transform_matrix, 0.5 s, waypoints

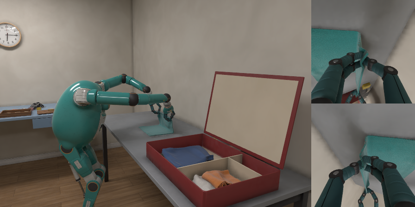R 680 55 128, 20 50 -84, -89 -27 -37, 0, tips 0 -5 142, 12 6 144, -12 6 144. L 596 278 135, 46 -10 -88, 83 40 38, 0, tips 0 6 143, 12 -8 145, -12 -7 145. Base. Camera 464 -1794 608, 5 98 -18, 100 -5 0
right matrix: 0.414 -0.889 0.196 0.680 -0.820 -0.272 0.503 0.055 -0.394 -0.369 -0.842 0.128; gripper: 0.000; thumb: 0.000 -0.005 0.142; index: 0.012 0.006 0.144; middle: -0.012 0.006 0.144
left matrix: -0.311 0.834 0.456 0.596 0.913 0.396 -0.102 0.278 -0.265 0.384 -0.884 0.135; gripper: 0.000; thumb: 0.000 0.006 0.143; index: 0.012 -0.008 0.145; middle: -0.012 -0.007 0.145
base: 0.000 0.000 0.000

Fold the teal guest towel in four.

right matrix: 0.411 -0.889 0.202 0.681 -0.821 -0.264 0.507 0.054 -0.397 -0.374 -0.838 0.127; thumb: 0.000 0.013 0.131; index: 0.012 -0.009 0.136; middle: -0.012 -0.010 0.136
left matrix: -0.308 0.833 0.458 0.596 0.914 0.394 -0.101 0.280 -0.265 0.388 -0.883 0.132; thumb: 0.000 -0.013 0.131; index: 0.012 0.008 0.137; middle: -0.012 0.009 0.137
